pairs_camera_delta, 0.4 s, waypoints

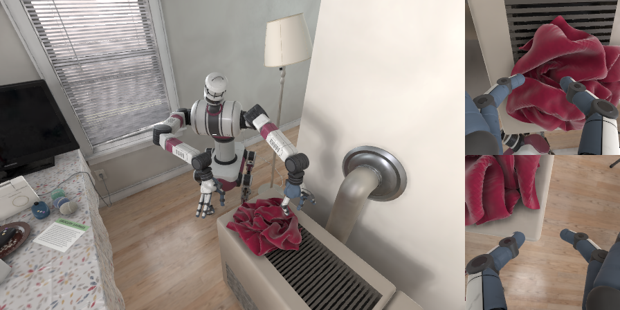R -73 248 1031, 30 94 18, -66 34 -67, 47, tips 0 -33 145, 23 102 130, 0 32 147, -23 102 130. L 270 243 953, 6 90 42, -89 24 -40, 48, tips 0 33 145, 23 -102 129, 0 -32 147, -23 -102 129. Camera 1615, -3 -82 -57

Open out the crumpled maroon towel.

R: position x=+31 y=+14 z=+2 rotation rx=-2.6 ry=-5.0 rz=+3.0 grip=+1 thumb thumb_x=+0 thumb_y=+0 thumb_z=+0 index index_x=+0 index_y=+1 index_z=+0 middle middle_x=+0 middle_y=+0 middle_z=+0 ring ring_x=+0 ring_y=+1 ring_z=+0 | L: position x=+21 y=+19 z=+1 rotation rx=-2.9 ry=-22.7 rz=-11.3 grip=+1 thumb thumb_x=+0 thumb_y=+0 thumb_z=+0 index index_x=+0 index_y=+0 index_z=+0 middle middle_x=+0 middle_y=-1 middle_z=+0 ring ring_x=+0 ring_y=+0 ring_z=+0
